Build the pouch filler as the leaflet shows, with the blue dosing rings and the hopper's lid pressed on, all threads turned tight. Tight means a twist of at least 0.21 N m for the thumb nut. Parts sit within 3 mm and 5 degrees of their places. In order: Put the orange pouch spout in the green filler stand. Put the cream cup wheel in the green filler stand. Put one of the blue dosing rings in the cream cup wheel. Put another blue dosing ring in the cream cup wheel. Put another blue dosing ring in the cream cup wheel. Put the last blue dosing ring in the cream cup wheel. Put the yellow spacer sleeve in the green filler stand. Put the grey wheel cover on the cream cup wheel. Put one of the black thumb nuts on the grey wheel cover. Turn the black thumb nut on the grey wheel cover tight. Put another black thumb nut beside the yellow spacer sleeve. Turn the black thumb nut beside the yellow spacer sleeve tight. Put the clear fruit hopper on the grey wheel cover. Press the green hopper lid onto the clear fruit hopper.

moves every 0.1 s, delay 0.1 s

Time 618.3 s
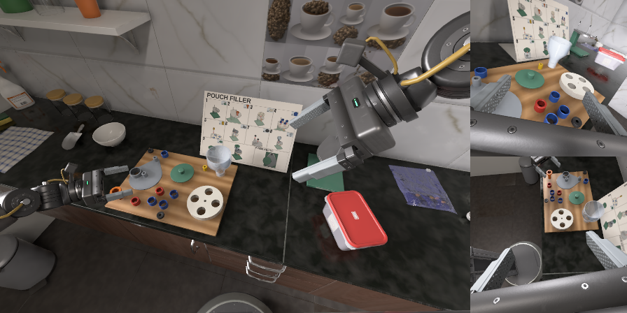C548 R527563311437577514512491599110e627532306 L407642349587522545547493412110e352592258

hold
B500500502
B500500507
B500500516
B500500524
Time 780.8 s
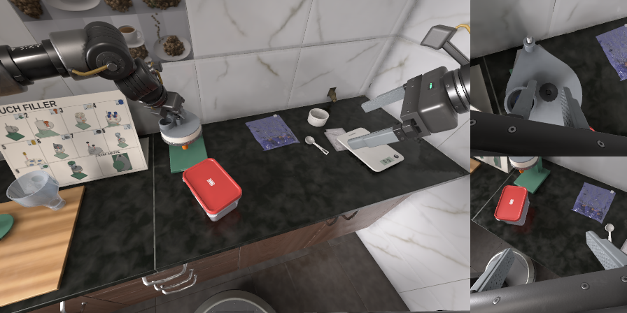C548 R562563328450577540554491584110e649534278 L452600386514585551596500474037e391534317

L500502497480500505500e539480512
L499501497480500505500e544474510
L499501498479500506500e552473508
L499499498479500506500e559481509
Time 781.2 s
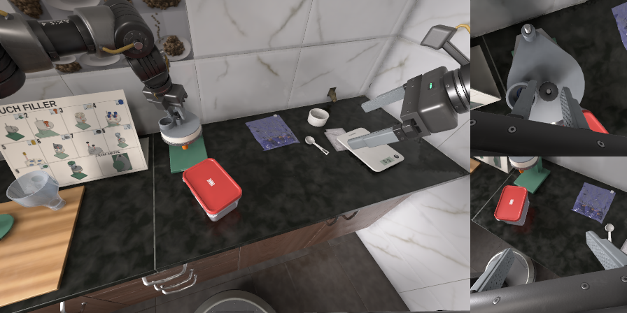C548 R562563328450577540554491584110e649534278 L452601385507596526596500474037e405527321

L500499498481500505500
L500499499484499504500e557498507
L500500499489499503500
L500499500495500502500
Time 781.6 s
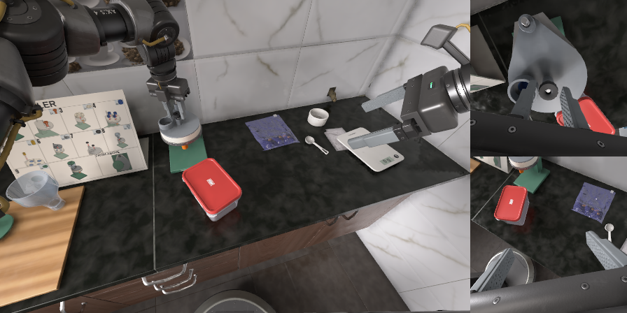C548 R562563328450577540554491584110e649534278 L451601385501600502597499474037e426522325

L500499499
hold
hold
L499500500500478500500e500501501
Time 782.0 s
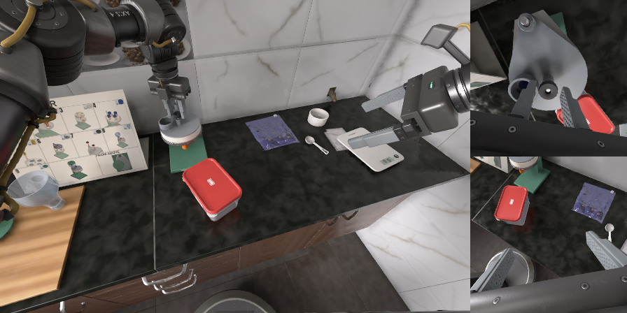C548 R562563328450577540554491584110e649534278 L452600385500600500597500474037e433523325

L499500501500455500500e500501501
L499500501500441500500e498501500
L500500500500440500500e499501500
L500500499500441500500e498501500
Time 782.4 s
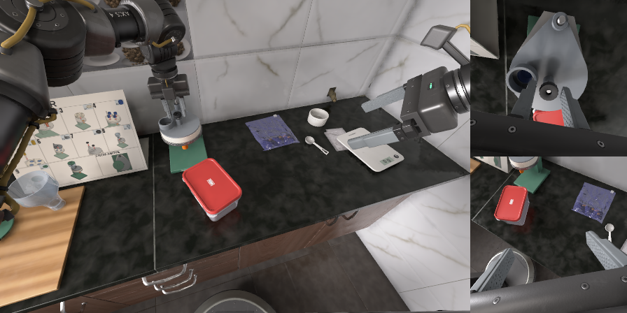C548 R562563328450577540554491584110e649534278 L451600385501600500596499529037e432523325

L500500499500441500500e500500501
L499500500500442500500e499499500
L500500500500442500500e500498500
L500500500500441500500e500499500
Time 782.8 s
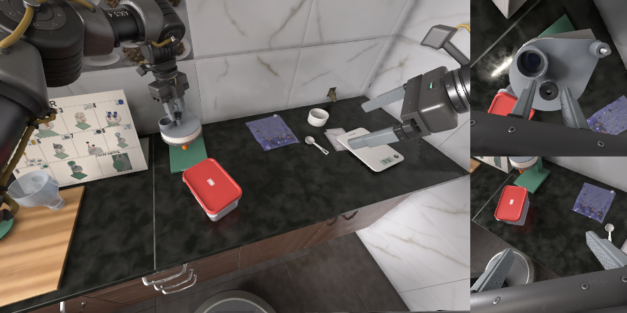C548 R562563328450577540554491584110e649534278 L451600385501600500549499587037e432523326

L500500500500441500500e500500500
L499500500500441500500e500501500
L499500500500441500500e500500500
L500499500500441500500e501499500
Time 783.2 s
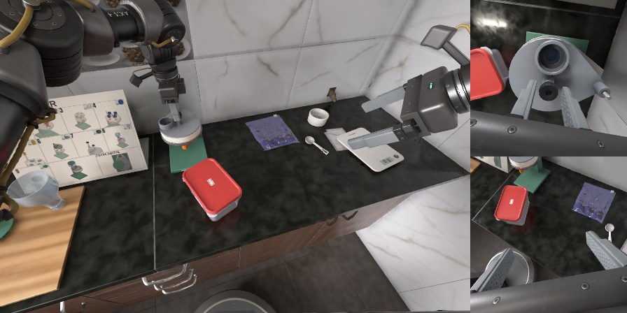C548 R562563328450577540554491584110e649534278 L451600385500600501474500597037e432523326

L500500499500441500500e500500500
L500500499500442500500e501500500
L500500499500441500500e501501500
L500499500500441500500e501500500
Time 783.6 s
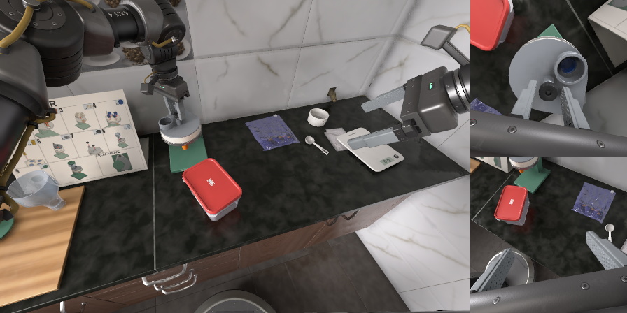C548 R562563328450577540554491584110e649534278 L451601385500600501414499550037e432523326

L500500500500441500500e501500500
L500500500500442500500
L500500500500445500478
L500500500500462500500
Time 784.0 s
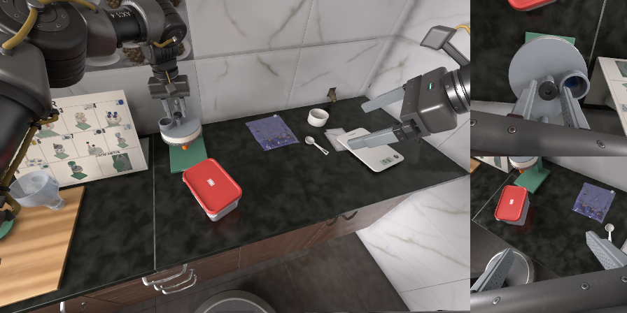C548 R562563328450577540554491584110e649534278 L451601385499600500403499476037e433524326

L500500500500481500500
hold
hold
hold
hold
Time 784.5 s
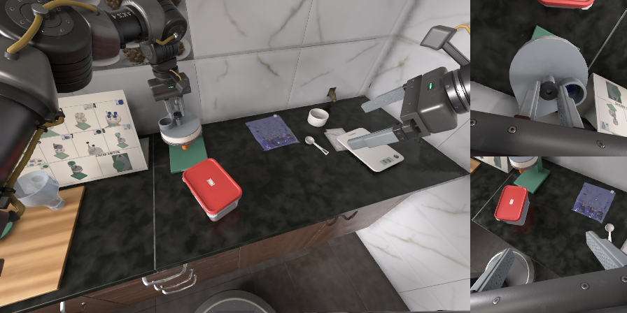C548 R562563328450577540554491584110e649534278 L451601385499600500412499453026e433526326

hold
L499500500500522500500e497492497
L500500500500544500500
L499500500500558500500
L500500500500561500500
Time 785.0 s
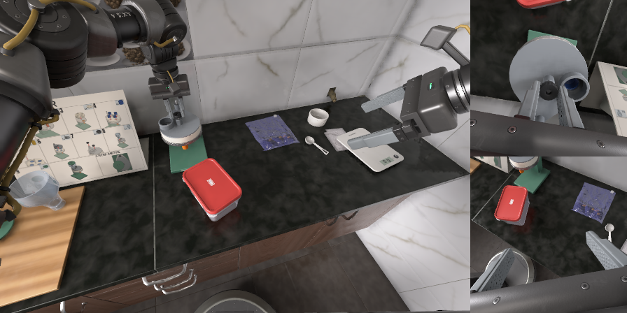C548 R562563328450577540554491584110e649534278 L451601385499600500401499485026e433524326

L500500500500561500500
L500500499500561500500e498493497
L500500499500560500500e498498499
L500500499500560500500e499501501
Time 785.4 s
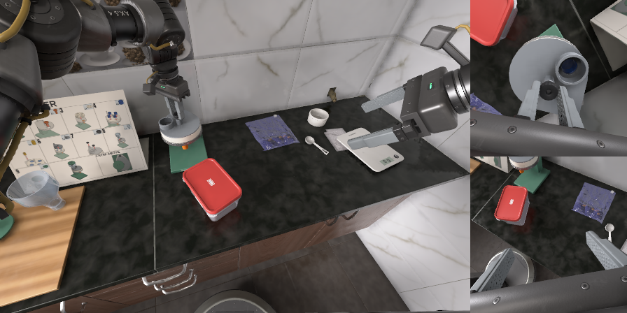C548 R562563328450577540554491584110e649534278 L452600385500600501427499569026e432520324

L500500499500561500500
L500500499500561500500e500499500
L500500499500561500500e501501501
L500500499499560500500
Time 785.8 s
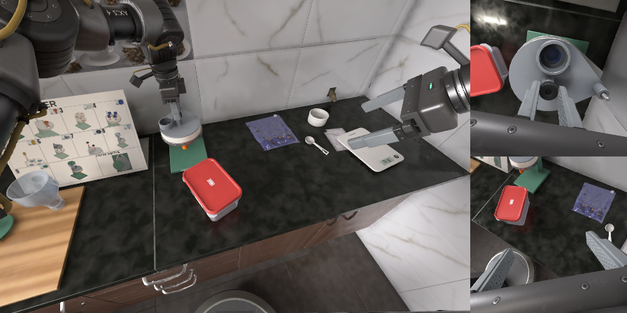C548 R562563328450577540554491584110e649534278 L452600385500600501488499599026e432519324

L500500499500561500500e501501501
L500500499500561500500e501502501
L500500499500561500500e501501501
L500500499500561500500e500500500
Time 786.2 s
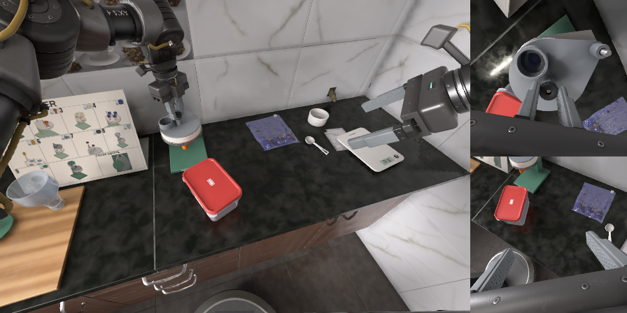C548 R562563328450577540554491584110e649534278 L452600385501600500563499577026e432520324

L500500499500561500500e502502501
L499500499500561500500
L499500499500560500500e501499500
L499500499500560500500e501502501
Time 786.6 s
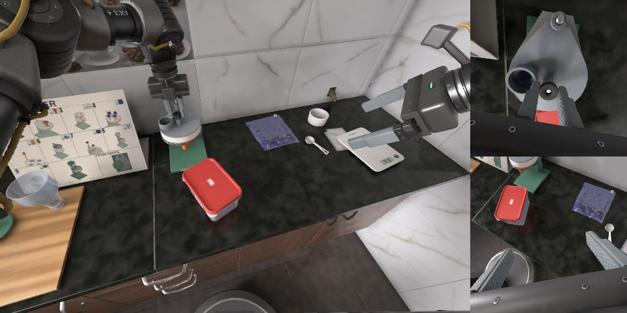C548 R562563328450577540554491584110e649534278 L452600385501600500600499508026e432519324

L499500499500560500500e502503502
L499500499500561500500e502501501
L499500499500561500500e501500500
L499500499500561500500e501502501
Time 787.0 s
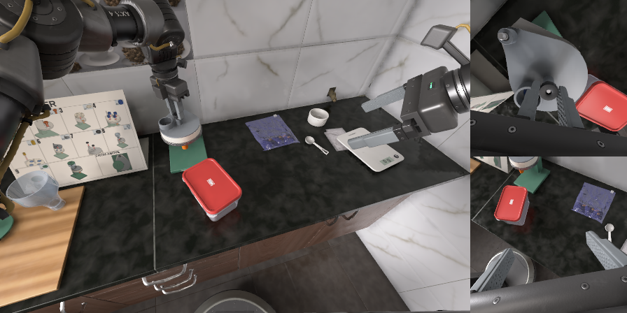C548 R562563328450577540554491584110e649534278 L451601385500600499569499427026e433520324

L499500499500561500500e501502501
L499500499500561500500
L499500499500561500500e500496498
L499500499500557500510
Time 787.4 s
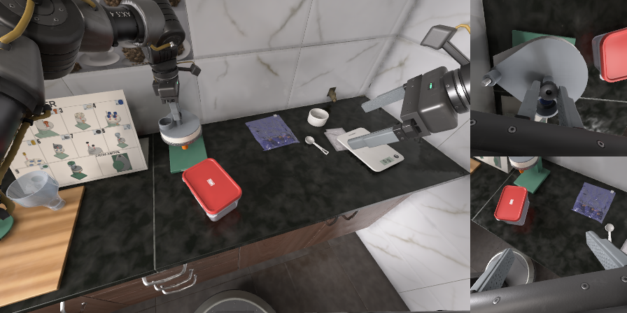C548 R562563328450577540554491584110e649534278 L451601385500600500506500400026e433520324

L499500499500537500500
L499500499500512500500
L500500500501480500500
L500500501500456500500
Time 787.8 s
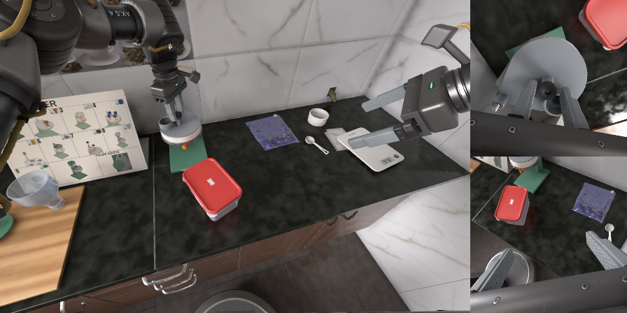C548 R562563328450577540554491584110e649534278 L451600385500600500467499406036e433518324

L500500501500442500500
L500500500500439500500
L500500499500438500500
L500500499500439500500e500504502
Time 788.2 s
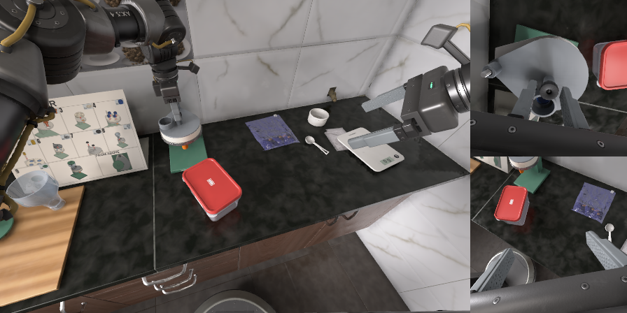C548 R562563328450577540554491584110e649534278 L451600385500600500539500408036e433522325

L500500500500439500500e501499500
L500500500500439500500e500498500
L500500499500438500500e499500500
L500500500500438500500e499500500
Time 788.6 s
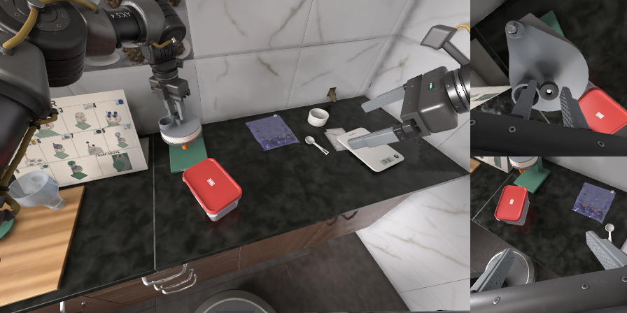C548 R562563328450577540554491584110e649534278 L451601385500600500593500464036e433523326

L499500500500439500500e499500500
L500500500500439500500e499500500
L500500500500438500500e499500500
L500500500500439500500e499499500
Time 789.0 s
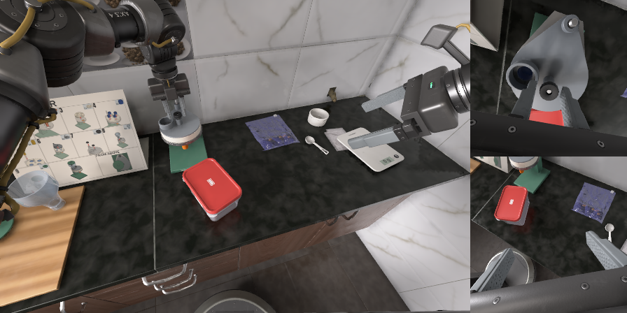C548 R562563328450577540554491584110e649534278 L452601385501600500590499543036e432523326

L500500500500439500500e499500500
L500500500500439500500e500499500
L499500500500438500500
L499499499500439500500e499499500
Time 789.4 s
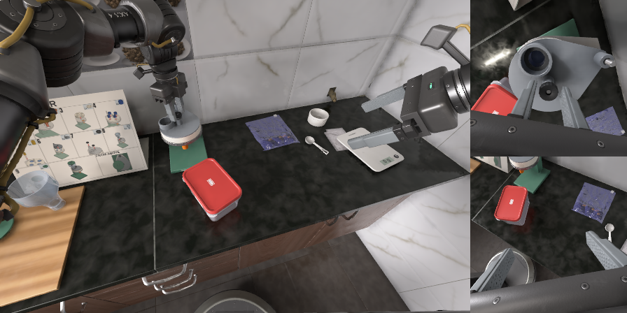C548 R562563328450577540554491584110e649534278 L451601385500600500531500595036e432523326

L500500499500438500500e500499500
L500500499500438500500e501498500
L500500500500439500500e501500500
L500499500500439500500e501500500
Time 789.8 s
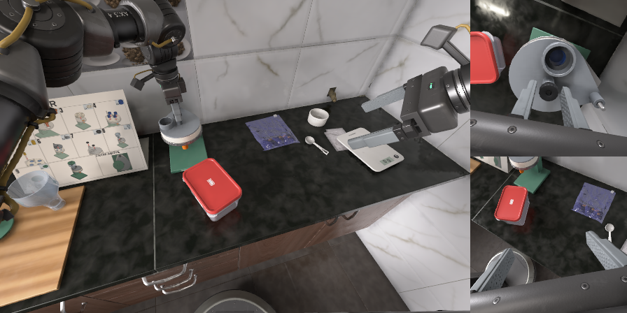C548 R562563328450577540554491584110e649534278 L451601385500600501444499583036e432523326

L500500500500438500500e502499500
L500500500500438500500e501501500
L500500500500439500500e500500499
L500499500500439500500e500501499
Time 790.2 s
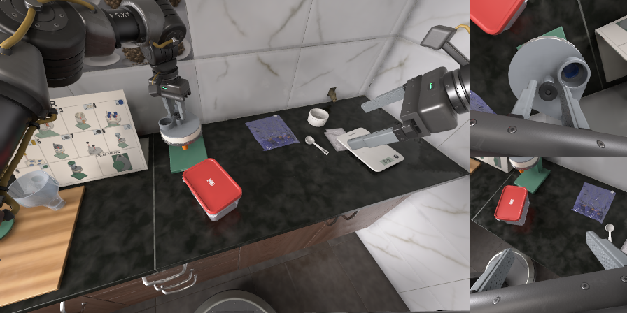C548 R562563328450577540554491584110e649534278 L451601385499600500404499526036e432523326

L500500499500439500500
L500500500500442500478
L500501500500459500500
L499500500500480500500
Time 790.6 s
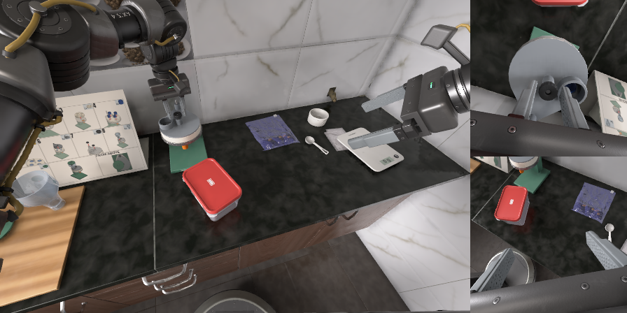C548 R562563328450577540554491584110e649534278 L452601385499600500415499447027e433526327

hold
hold
L499500499500500500500
hold
hold
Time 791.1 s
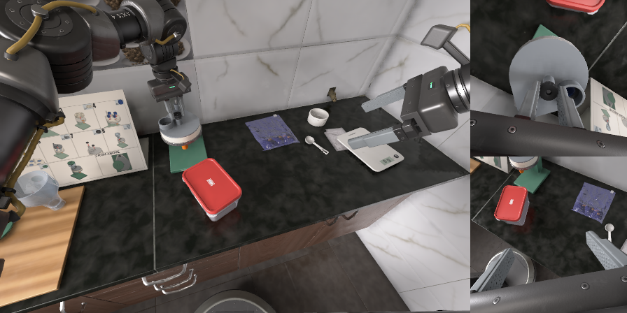C548 R562563328450577540554491584110e649534278 L451601385500600500418500443026e433526326

hold
hold
L499500499500523500500
L499500499500545500500e498488497
L499500499500560500500
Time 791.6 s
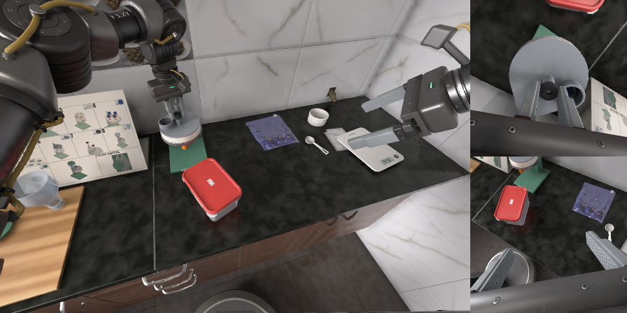C548 R562563328450577540554491584110e649534278 L451601385500600500414500450026e432526326

L499500499500562500500
L499500499500563500500
L499500499500562500500
L500500499500563500500e501494498
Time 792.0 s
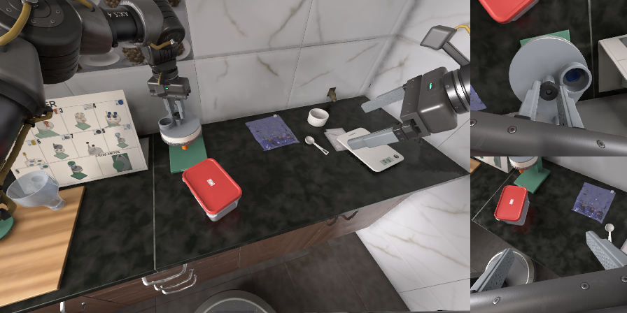C548 R562563328450577540554491584110e649534278 L451601385500600501407500536026e432520324

L500500499500562500500e501499500
L500500499500563500500e501502501
L500500499500562500500e501502501
L500500499500562500500
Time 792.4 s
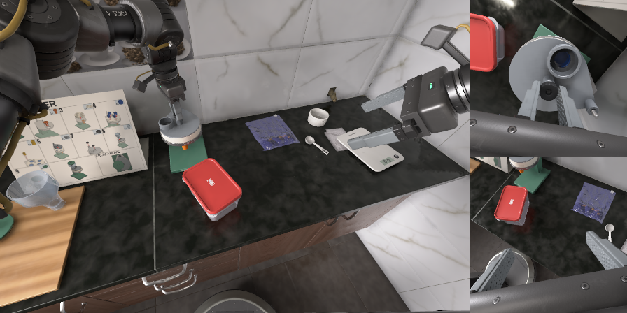C548 R562563328450577540554491584110e649534278 L452601385501600500462500593026e432520324

L500500499500562500500e501500500
L500500499500562500500e499502500
L500500499500562500500e500503501
L500500499500562500500e500501500
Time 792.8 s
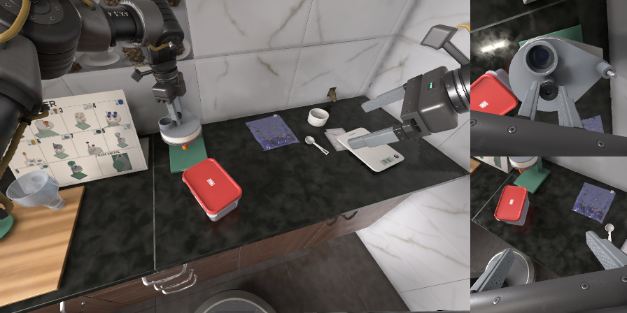C548 R562563328450577540554491584110e649534278 L451601385501600500532500595026e432520324

L500500499500562500500e500500499
L500500499500562500500e501501500
L500500499500562500500
L500500499500563500500e499499499
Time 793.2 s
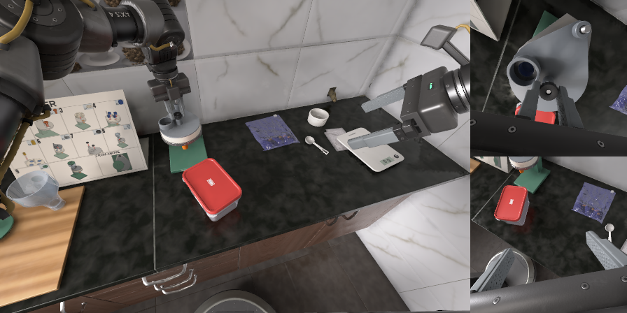C548 R562563328450577540554491584110e649534278 L451601385500600500594500533026e433520324

L499500499500563500500e499500500
L499500499500562500500e499503501
L499500499500562500500e500501500
L499500499500562500500e500500500
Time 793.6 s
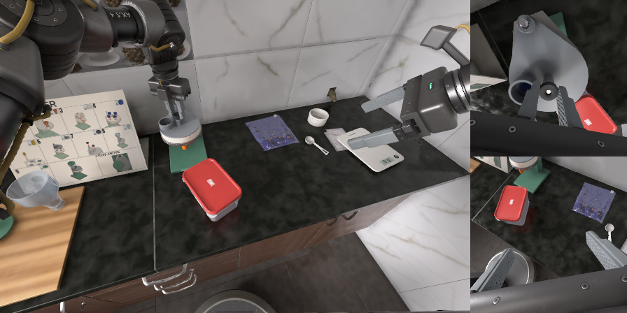C548 R562563328450577540554491584110e649534278 L451601385500600500593500463026e433520324

L499500499500562500500e500499500
L499500499500562500500e500500500
L499500499500562500500e500501500
L499500499500562500500
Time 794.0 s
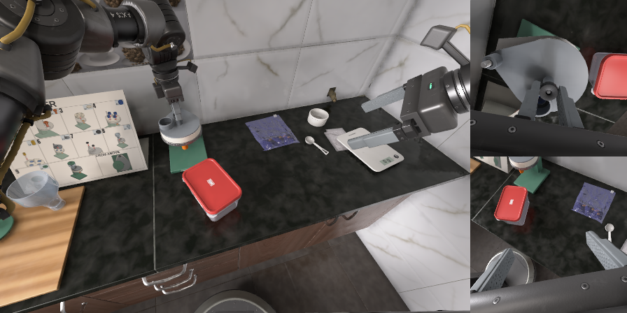C548 R562563328450577540554491584110e649534278 L451601385500600499536500407026e433520324

L499500499500558500510
L499500499500538500500
L499500499500513500500
L500499500500480500500
